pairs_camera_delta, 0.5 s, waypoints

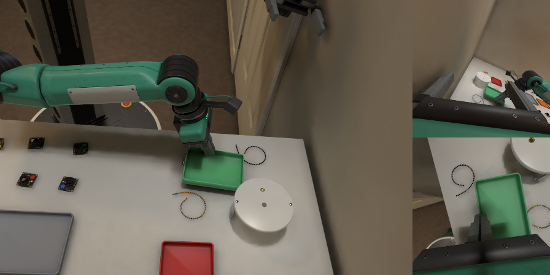R 7 27 798, 27 63 72, -11 77 -63, 2. L 207 -262 801, 3 82 -58, -94 -18 -30, 110. Camera 1467, 10 -63 -77

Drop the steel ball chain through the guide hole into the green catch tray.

R: position x=+61 y=+38 z=-20 rotation rx=-0.5 ry=+1.4 rz=+1.6 grip=-2 | L: position x=+0 y=+0 z=+0 rotation rx=+0.0 ry=+0.1 rz=+0.0
